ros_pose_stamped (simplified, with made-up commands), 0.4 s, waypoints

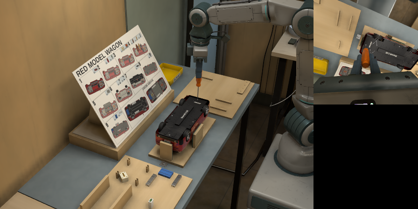R 458 2 218, 1 0 -100, -44 90 0, 17. Camera -48 1219 983, 40 -72 -57, -88 -48 -2
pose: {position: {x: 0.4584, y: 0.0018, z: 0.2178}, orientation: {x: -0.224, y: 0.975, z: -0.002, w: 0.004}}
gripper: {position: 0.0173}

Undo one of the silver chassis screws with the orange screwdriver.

pose: {position: {x: 0.4583, y: 0.0009, z: 0.2133}, orientation: {x: -0.241, y: 0.971, z: 0.000, w: 0.004}}
gripper: {position: 0.0004}
